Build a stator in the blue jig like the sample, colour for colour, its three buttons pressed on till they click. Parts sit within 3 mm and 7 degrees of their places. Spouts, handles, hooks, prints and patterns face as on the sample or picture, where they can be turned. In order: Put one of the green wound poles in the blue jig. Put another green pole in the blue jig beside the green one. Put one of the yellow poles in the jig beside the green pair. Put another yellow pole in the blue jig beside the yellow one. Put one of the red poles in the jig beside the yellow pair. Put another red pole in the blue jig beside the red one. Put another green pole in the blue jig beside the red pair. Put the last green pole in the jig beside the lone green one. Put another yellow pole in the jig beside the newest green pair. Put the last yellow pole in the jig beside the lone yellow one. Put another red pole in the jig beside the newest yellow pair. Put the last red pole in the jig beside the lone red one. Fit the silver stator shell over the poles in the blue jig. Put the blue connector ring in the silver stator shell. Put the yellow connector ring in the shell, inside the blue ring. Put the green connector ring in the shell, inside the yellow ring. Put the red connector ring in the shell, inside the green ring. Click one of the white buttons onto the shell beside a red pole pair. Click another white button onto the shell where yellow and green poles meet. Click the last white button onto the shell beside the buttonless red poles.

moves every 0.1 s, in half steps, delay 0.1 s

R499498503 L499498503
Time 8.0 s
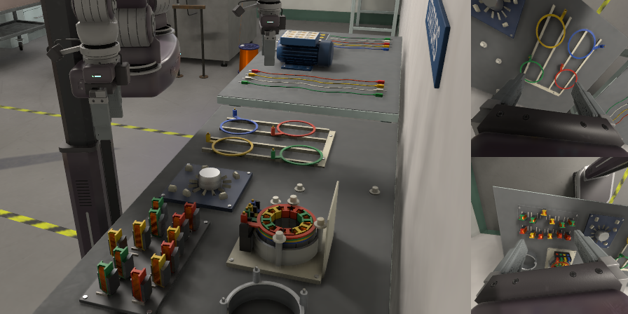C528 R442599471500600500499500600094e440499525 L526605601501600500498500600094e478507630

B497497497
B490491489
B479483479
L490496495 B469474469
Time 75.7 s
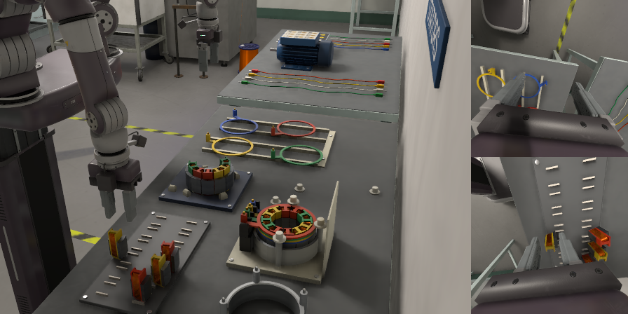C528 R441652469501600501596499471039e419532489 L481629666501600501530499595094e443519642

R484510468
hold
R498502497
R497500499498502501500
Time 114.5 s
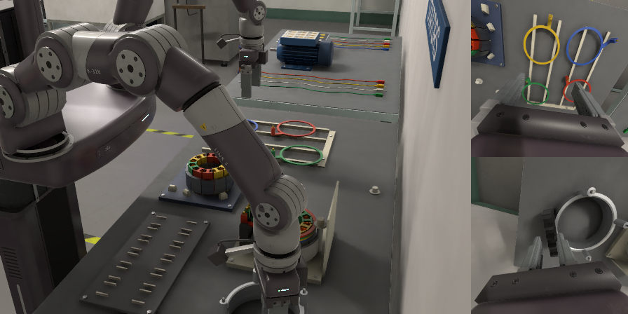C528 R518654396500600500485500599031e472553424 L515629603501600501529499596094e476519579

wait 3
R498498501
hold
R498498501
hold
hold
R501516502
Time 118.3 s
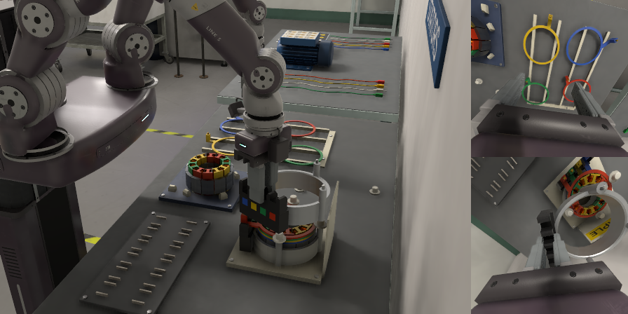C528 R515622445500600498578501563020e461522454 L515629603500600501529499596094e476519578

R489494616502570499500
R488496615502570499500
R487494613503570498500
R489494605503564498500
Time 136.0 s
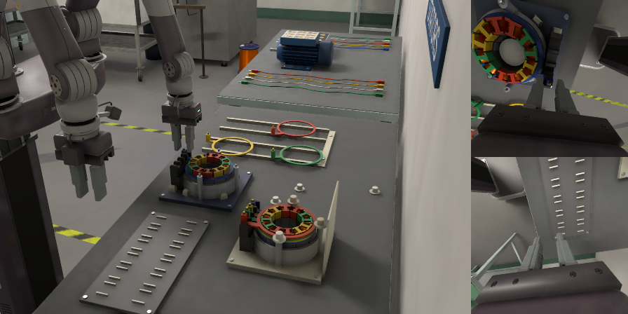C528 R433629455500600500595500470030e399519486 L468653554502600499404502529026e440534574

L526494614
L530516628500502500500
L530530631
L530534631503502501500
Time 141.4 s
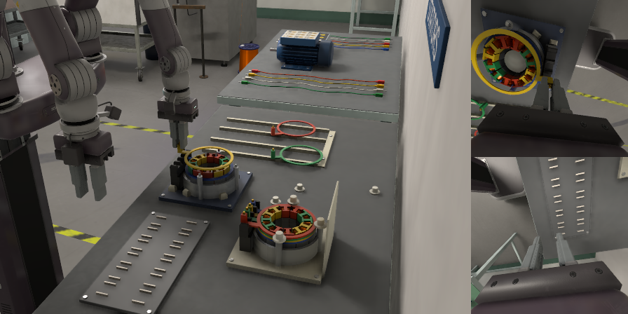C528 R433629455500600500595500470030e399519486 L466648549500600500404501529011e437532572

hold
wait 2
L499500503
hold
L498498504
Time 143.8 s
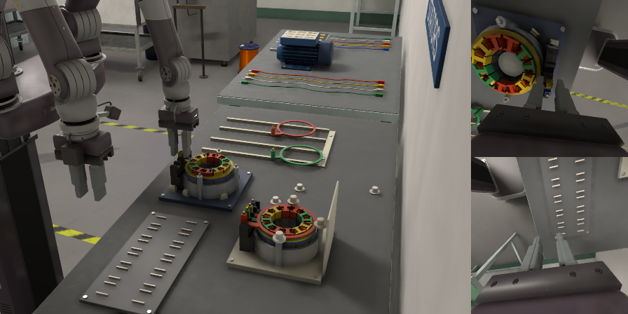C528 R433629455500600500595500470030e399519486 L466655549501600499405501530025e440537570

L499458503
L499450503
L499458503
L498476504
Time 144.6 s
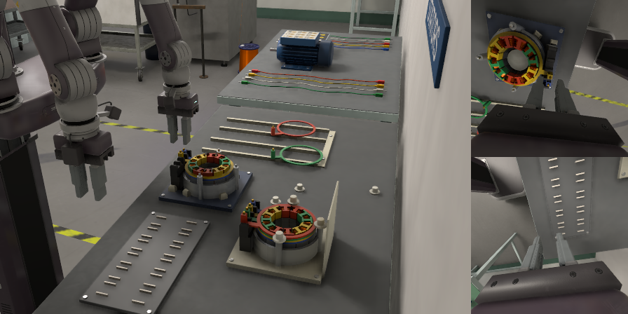C528 R433629455500600500595500470030e399519486 L466645549501600499405501530026e436530573

B507506500
B519516500
B531525500
B538531499
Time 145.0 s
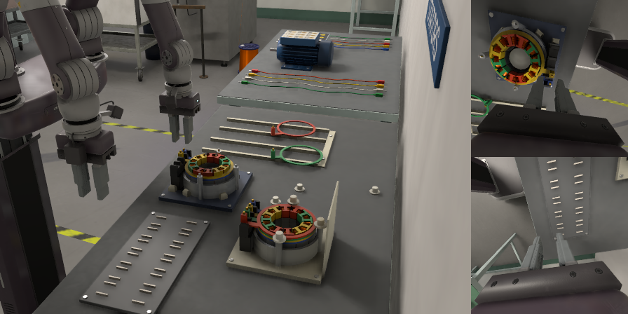C528 R435629456501600500595499470030e403519487 L469645550501600499405502530026e440530575

B537530499
B530525500
L492496498499500498500 B517514500
hold
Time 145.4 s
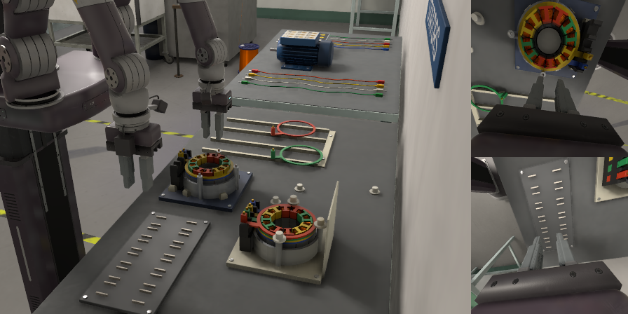C528 R456629465499600500595501470030e421519494 L490646558500600498405500530026e458530582

hold
hold
hold
L509504503
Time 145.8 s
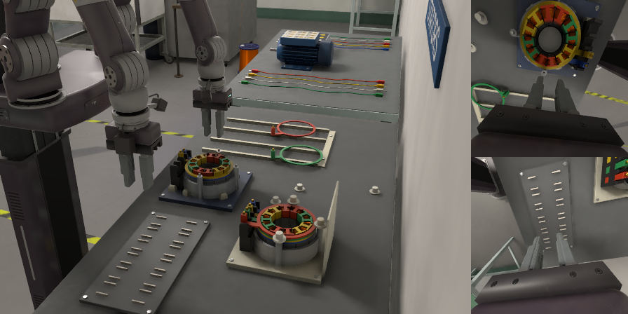C528 R454629464501600500595499470030e421519495 L488645558502600498405502530026e459529583

hold
hold
hold
hold
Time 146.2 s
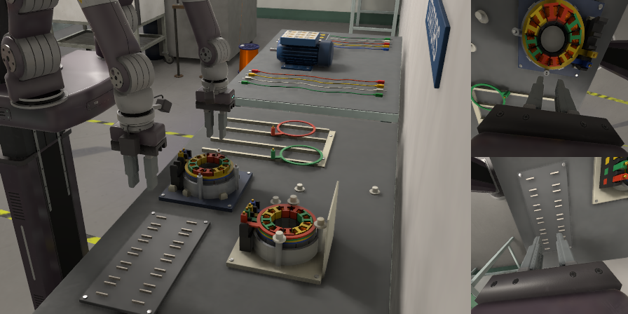C528 R456629465500600500595500470030e422519495 L490646558501600498405501530026e459530583

hold
L522506512500496500500
L546512523500488500500
L575522539500480500500
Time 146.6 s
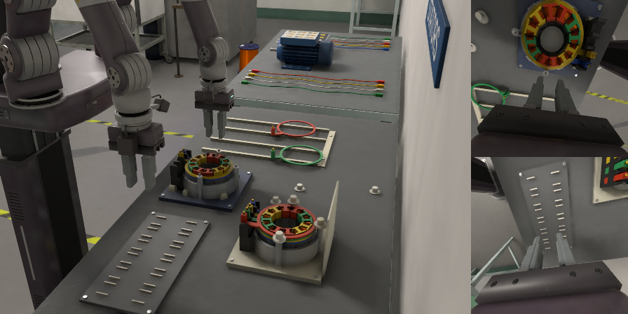C528 R455629465500600500595500470030e422519495 L491646559501600498404502529026e460530583

L601530549500474500500
L615538557502472499500
L616542558502472499500
L607546555502474499500
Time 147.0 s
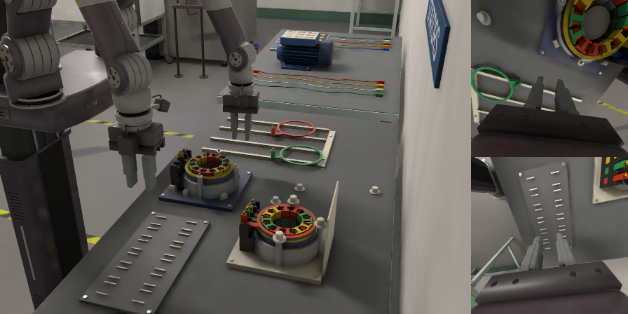C528 R456629465500600500595500470030e422519495 L510652568500600499401501513026e472540588

L592546547502476499500
L561542532501484497500
L531534515501492497500
L510518505
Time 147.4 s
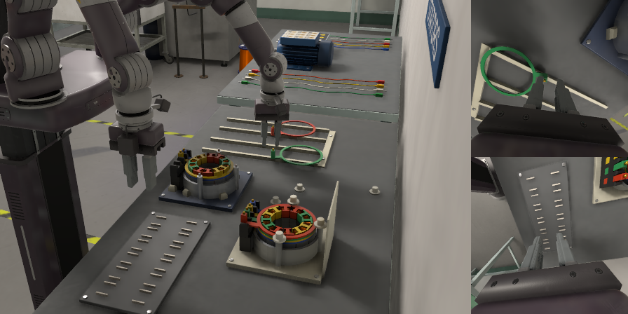C528 R456629465500600500595500470030e422519495 L529662577500600499400500497026e483554594

hold
hold
hold
L498510501
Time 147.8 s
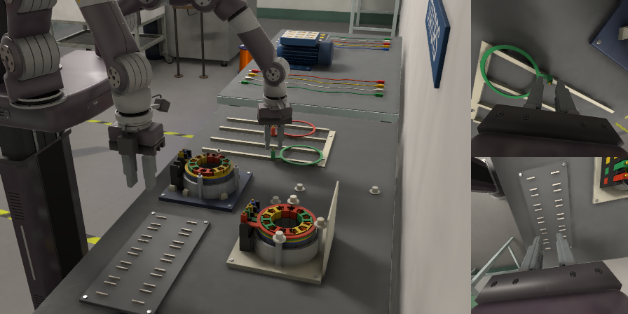C528 R456629465500600500595500470030e422519495 L531664578501600500400501496026e484557594

L498520501
L498522501499498498500
L498518501
L497510502
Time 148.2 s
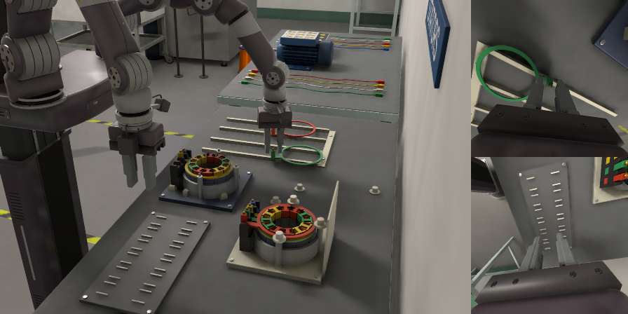C528 R456629465500600500595500470030e422519495 L531668578501600500400501495026e485560593

hold
hold
L499498503500500500481
hold
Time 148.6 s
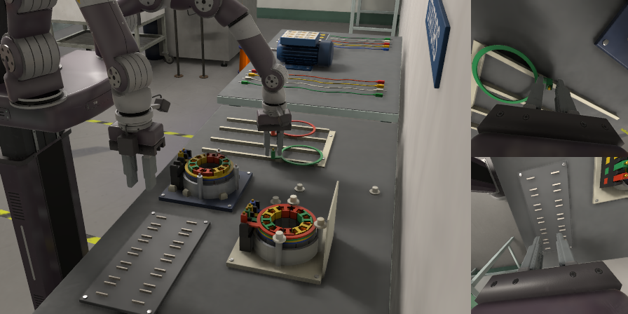C528 R456629465500600500595500470030e422519495 L531669578501600499400501495026e485561593

hold
L498498501
L496496500500500500496
L484490494500502500500
L469478485500504500500
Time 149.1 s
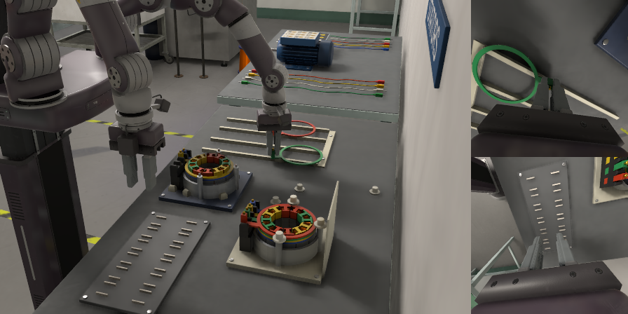C528 R456629465500600500595500470030e422519495 L530669578501600500400501495011e485561593

L444460472500508500500
L420446461500512500500
L408438453500514500500
L405438452499516503500
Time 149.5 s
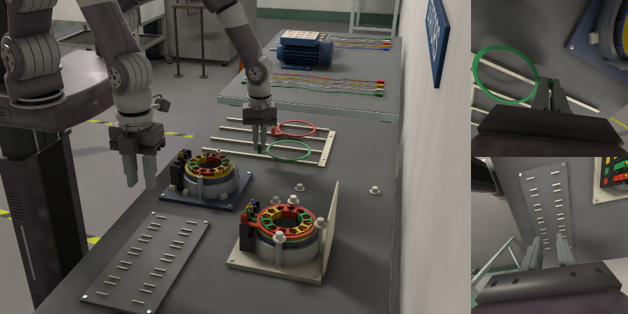C528 R456629465500600500595500470030e422519495 L518660571502600499400502502011e479550590

L402442451499516503500
L399450451499516503500
L395464448499516503500
L392480446499516503500
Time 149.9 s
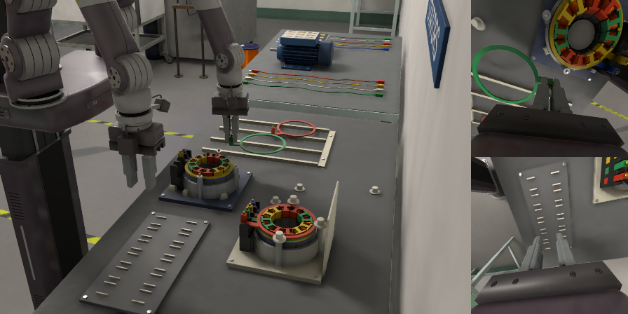C528 R456629465500600500595500470030e422519495 L498649560502600499401502513011e466536584

L390490444499516503500
L390496444499516503500
L399498451499516503500
L414502458498514501500
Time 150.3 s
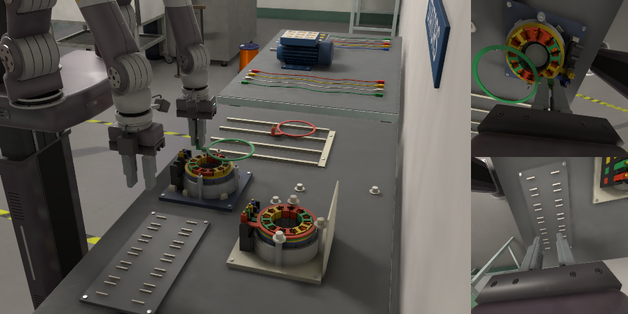C528 R456629465500600500595500470030e422519495 L475648548501600499403501524011e453530576

L441506471498510501500
L466510484
L484508494
L494502499500502500500
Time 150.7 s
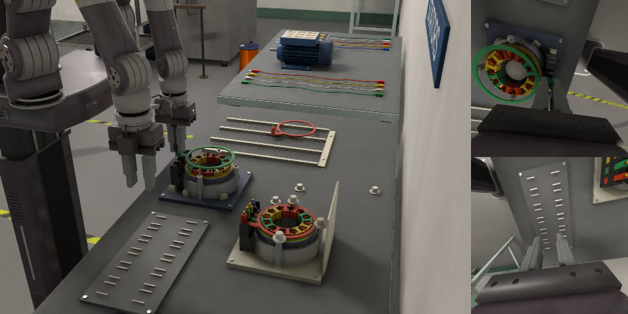C528 R456629465500600500595500470030e422519495 L464649543501600499405501530011e446530571

hold
L498498504500500500500
hold
hold
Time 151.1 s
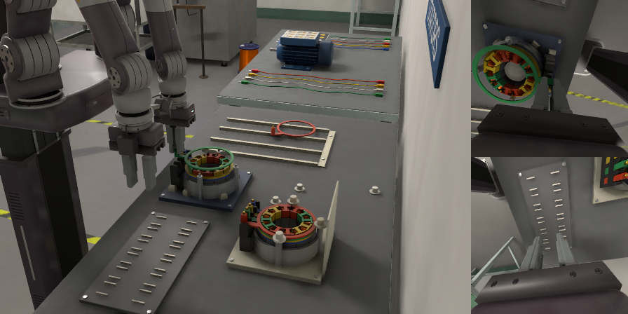C528 R456629465500600500595500470030e422519495 L464650543500600499405501530011e446531571

L499506503
L501514502498500501500
L499518503
L499518503
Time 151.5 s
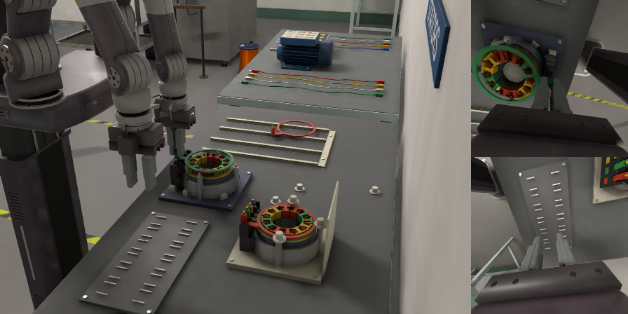C528 R456629465500600500595500470030e422519495 L464652543500600499405500530011e446532570

L498516501
L498514501
hold
L499502503
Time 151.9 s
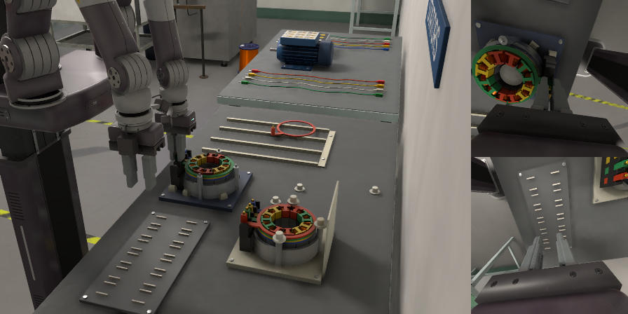C528 R456629465500600500595500470030e422519495 L464655543500600498405501530011e448535569

hold
hold
L499502503500500500515
hold
hold
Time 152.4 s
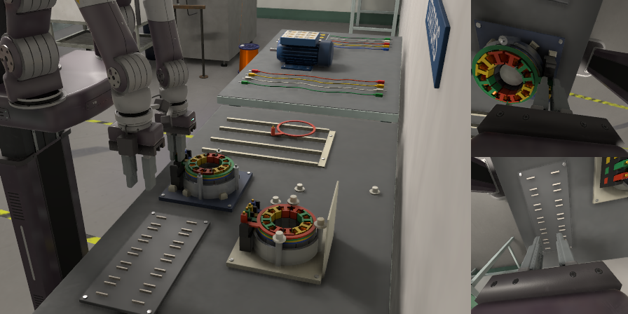C528 R456629465500600500595500470030e422519495 L464655543500600499405500530018e447535568

hold
L504490502
L504472502
L516458521500496500500
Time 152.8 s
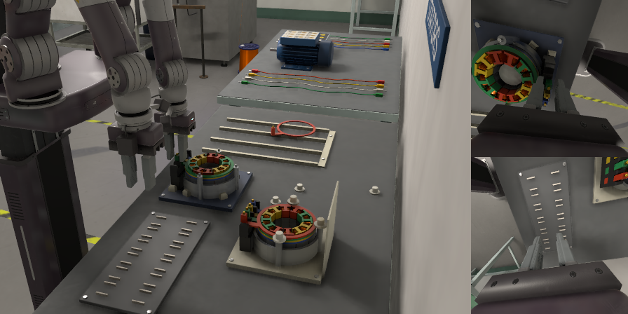C528 R456629465500600500595500470030e422519495 L464654543500600499405500530026e447534569

L539456549500492500500
L562470574500488500500
L577492591500486500500
L584510598502484499500
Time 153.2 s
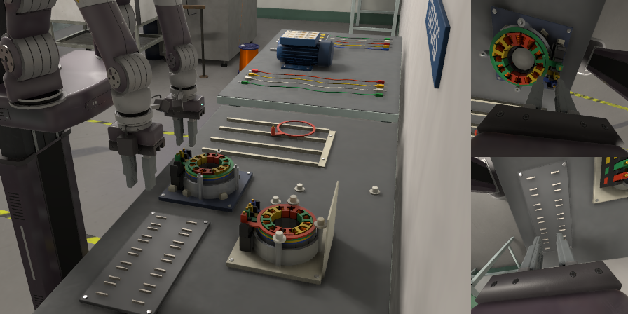C528 R455629465500600500595500470030e422519495 L472647551500600498403501525026e450528577

L584518598502484499500
L584520598502484499500
L583520599502484499500
L583520599503484498500
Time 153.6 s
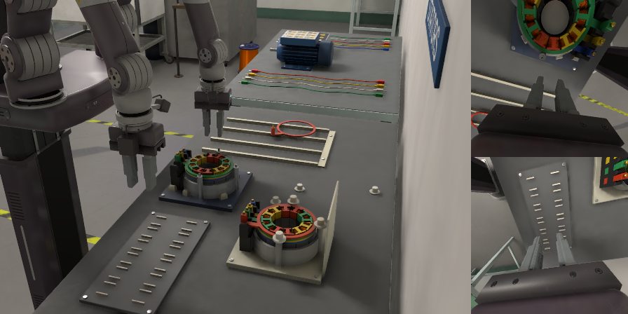C528 R456629465500600500595500470030e422519495 L490650571500600498401500514026e462531589

L586518600502484496500
L587518598501484497500
L586520597502484499500
L584520598502486499500
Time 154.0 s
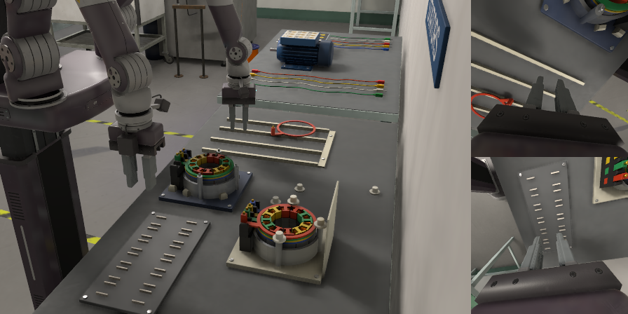C528 R456629465500600500595500470030e422519495 L508654591500600498400501502026e473537601

L586518600503484498500
L581522593503484498500
L573526584502486499500
L554530562501490497500
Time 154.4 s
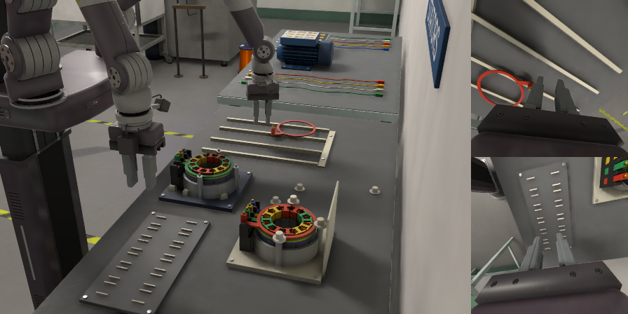C528 R456629465500600500595500470030e422519495 L526658610500600499400500491026e482546613

L531530537
L513524516
L502510503502500499500
hold
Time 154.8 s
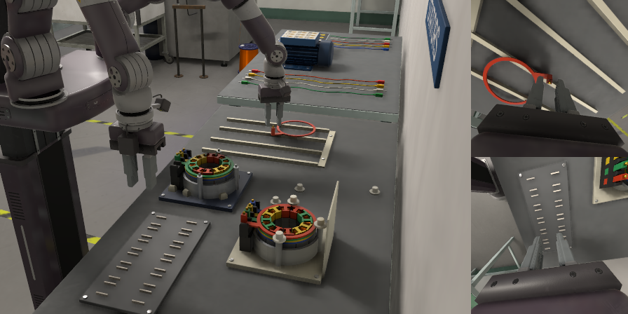C528 R456629465500600500595500470030e422519495 L534664619501600499401501487026e487555619

hold
hold
hold
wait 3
L497510499
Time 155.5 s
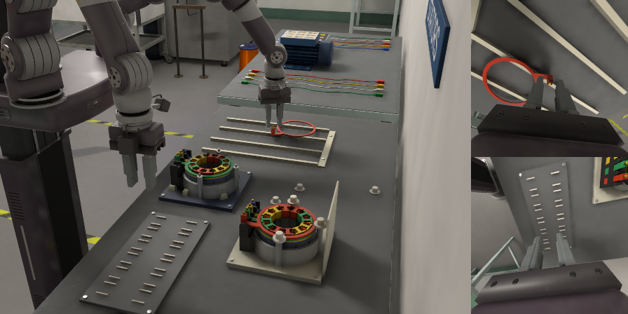C528 R456629465500600500595500470030e422519495 L534664619501600500401501487026e487555619

L497520499500498500500
L498524501
L498520501
hold
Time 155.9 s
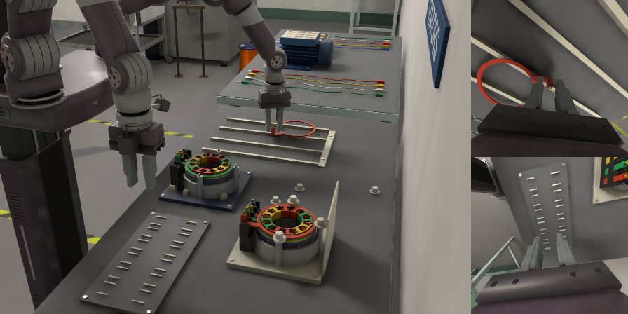C528 R456629465500600500595500470030e422519495 L534669619500600500401500486026e488558619

hold
hold
L497498499500500500481
hold
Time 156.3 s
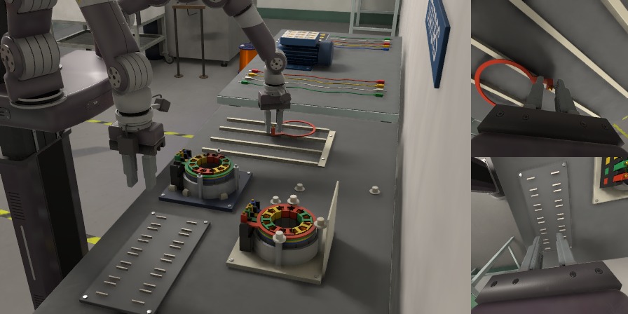C528 R456629465500600500595500470030e422519495 L534669619501600500401501486025e488559619

hold
L498500501
L491496494500500500496
L480490480500502500500
L462480456501506497500
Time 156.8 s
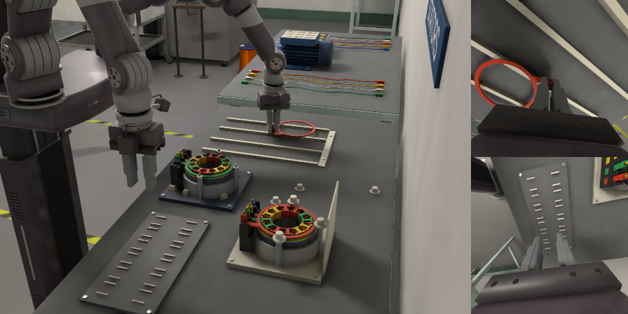C528 R456629465500600500595500470030e422519495 L533669618501600500401501486011e488559618

L439470432500512500500
L424464416500514500500
L418462410498514501500
L417462408498514501500
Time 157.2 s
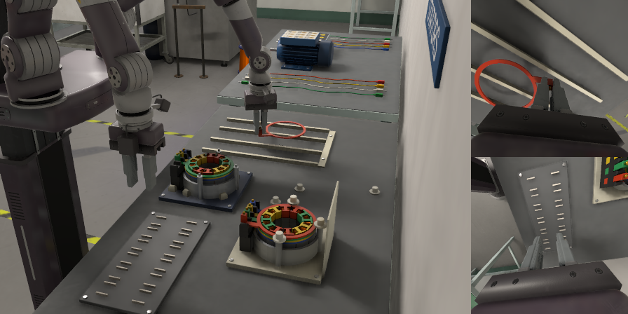C528 R456629465500600500595500470030e422519495 L520663604502600500400502494011e483549610

L417462408499516503500
L419462407499516503500
L416462407499514503500
L417462408498514501500
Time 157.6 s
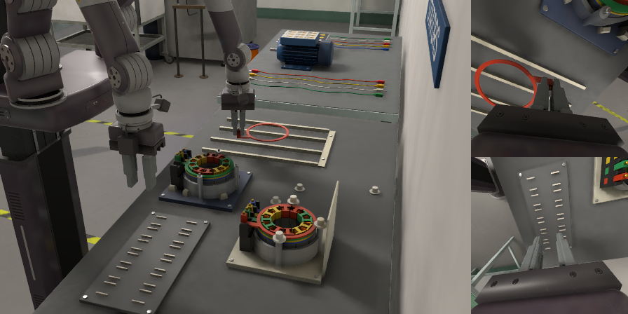C528 R456629465500600500595500470030e422519495 L503656584502600500400502505011e473538597

L417464408498514501500
L418468406498516501500
L417474404498516501500
L415482405498516501500
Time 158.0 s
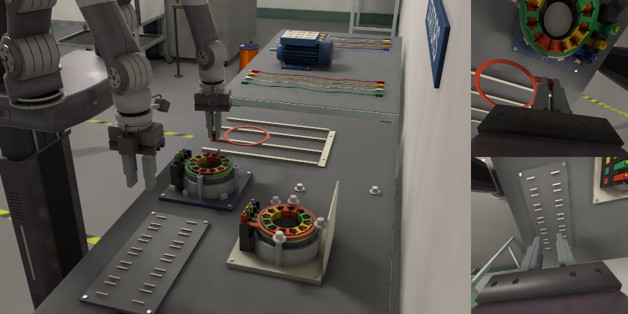C528 R456629465500600500595500470030e422519495 L486649564502600500401502516011e460531586

L415490405499514503500
L419494407499514503500
L424500416498514501500
L442506435497512502500
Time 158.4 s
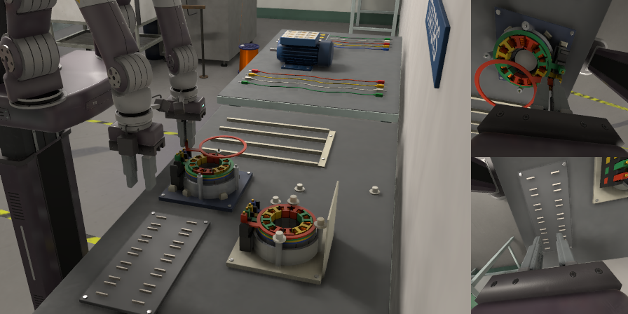C528 R456629465500600500595500470030e422519495 L469647545502600500403501526011e449530574

L462512460
L483512480498502501500
hold
hold
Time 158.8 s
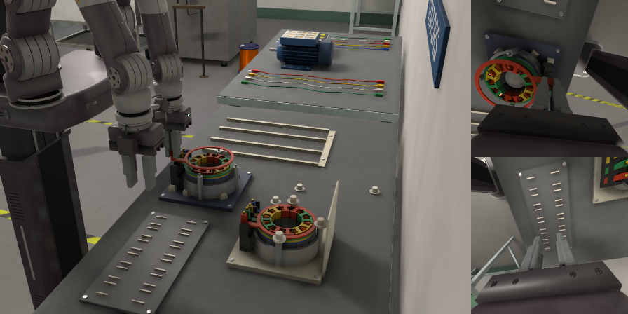C528 R456629465500600500595500470030e422519495 L462650537501600500405501530011e444532568

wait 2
L498498501
hold
L499504503500502500500
L500510504
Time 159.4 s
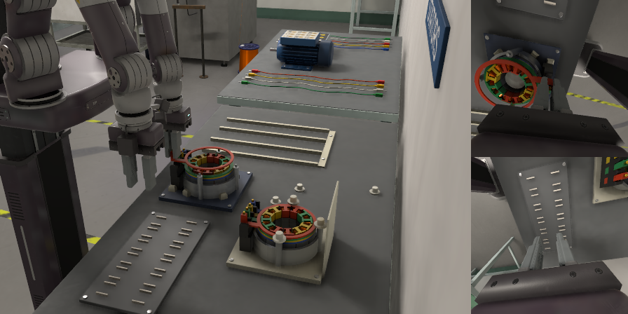C528 R456629465500600500595500470030e422519495 L462650537501600499405501530011e444532568

L499514503498502501500
L499516503
L498514504
L498510504
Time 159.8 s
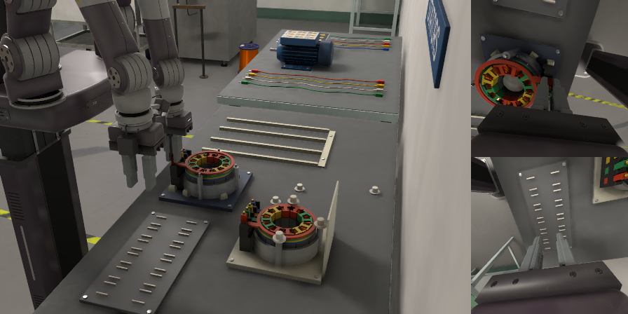C528 R456629465500600500595500470030e422519495 L462653537500600499405500531011e445534567

L498506501
hold
hold
hold
L499500503500500500515
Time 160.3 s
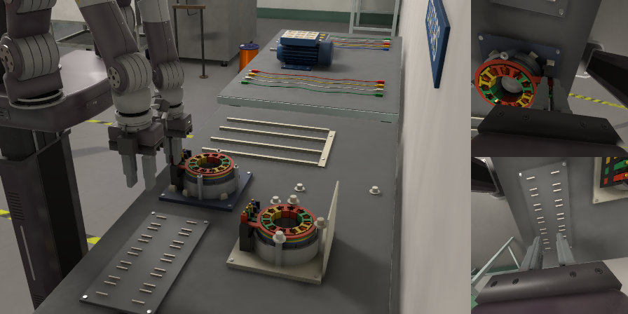C528 R456629465500600500595500470030e422519495 L462654537500600499405501531011e445536566

hold
hold
hold
L497484502
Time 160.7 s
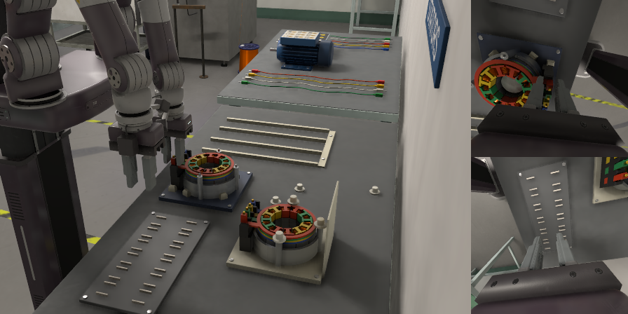C528 R456629464500600500595500470030e422519495 L462655537500600499405500531026e445536566

L497462502
L498448501
L498448501
L498462501
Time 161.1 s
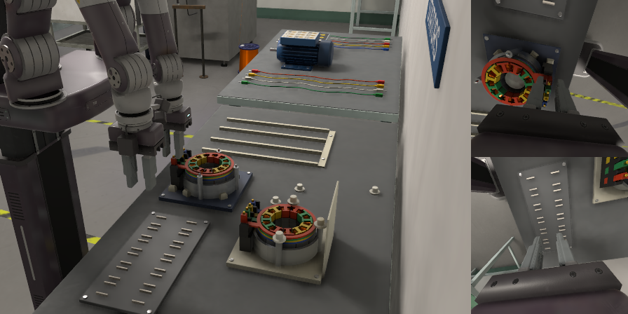C528 R456629465500600500595500470030e422519495 L462648537500600499405501531026e444531568

L498480501
L499494503
hold
hold
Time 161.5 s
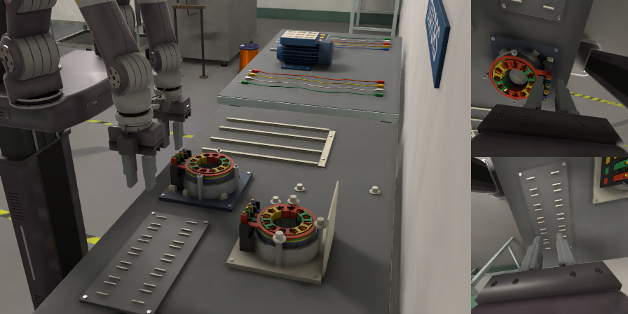C528 R456629465500600500595500470030e422519495 L462643537500600499405500531026e442528570

hold
hold
L498500504
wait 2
L499498503
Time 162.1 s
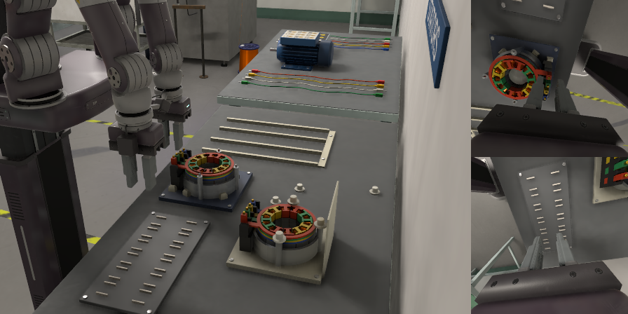C528 R456629465500600500595500470030e422519495 L462644537500600499405500531026e442528570

hold
B501500500
B506499500
B516496500
B528493500
L506502498500500500500 B540491500
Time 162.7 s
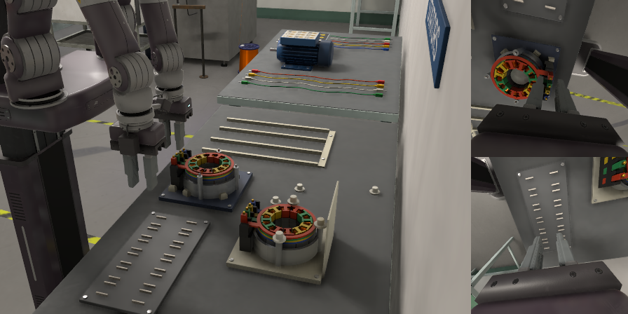C528 R457628464500600500595500470030e425519494 L464643536501600499405501531026e445528569

L508502497 B550489500
B557487500
B561486501
B563486501
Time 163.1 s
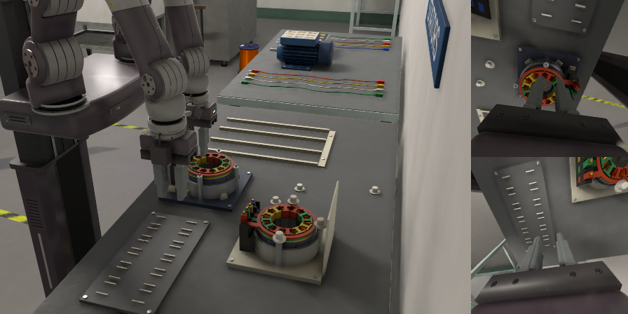C528 R475629453500600500595500470030e442519484 L482643526501600499405501531026e462528559

B563486500
B561486500
B556487500
B549489500
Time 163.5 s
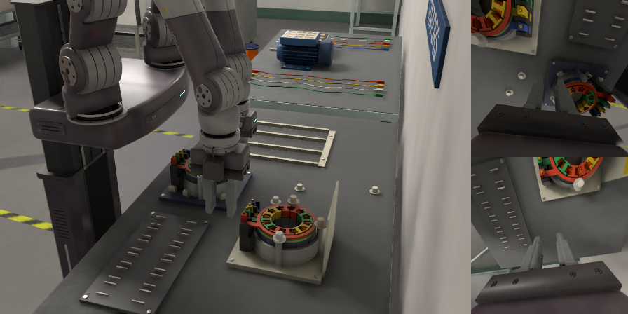C528 R499629440500600500595500470030e465519470 L505644512500600499405501531026e485528546

B539491500
B529494500
B517496500
hold
